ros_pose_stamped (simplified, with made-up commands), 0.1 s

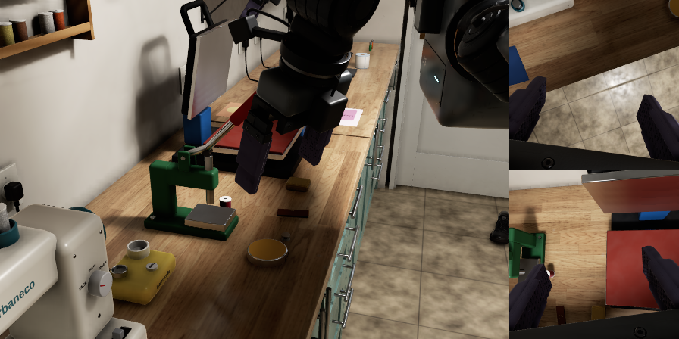R 478 -385 406, 52 8 -85, 1 -100 -9, 94. L 320 411 386, 23 -21 -95, -63 -78 2, 94. Base. Camera 276 984 643, 12 -90 -42, -99 -13 0
right_pose: {position: {x: 0.4777, y: -0.3846, z: 0.4063}, orientation: {x: -0.962, y: 0.006, z: -0.268, w: 0.046}}
right_gripper: {position: 0.0940}
left_pose: {position: {x: 0.3203, y: 0.4108, z: 0.3858}, orientation: {x: 0.931, y: -0.327, z: 0.148, w: 0.062}}
left_gripper: {position: 0.0940}
base: {forward: 0.0000, left: 0.0000, turn_left: 0.000}

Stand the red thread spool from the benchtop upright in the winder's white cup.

right_pose: {position: {x: 0.4774, y: -0.3850, z: 0.4064}, orientation: {x: -0.962, y: 0.006, z: -0.269, w: 0.046}}
left_pose: {position: {x: 0.3200, y: 0.4104, z: 0.3857}, orientation: {x: 0.931, y: -0.327, z: 0.147, w: 0.062}}
base: {forward: -0.0095, left: 0.0583, turn_left: 0.055}
